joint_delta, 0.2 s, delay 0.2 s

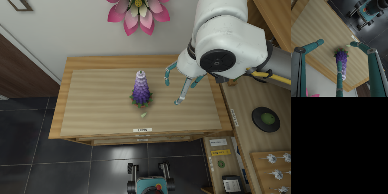R joints 136 33 -91 103 125 -101 -32, 523 -84 1140, 1 0 -100, -27 96 0, 89, tips 0 -61 206, 39 23 208, -39 23 208. Torso joints 245. Base. Camera 302 59 1587, 40 -4 -91, -5 -100 2

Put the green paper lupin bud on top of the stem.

R458469519539456536358478t500506499i487493499m513492499 B500500500
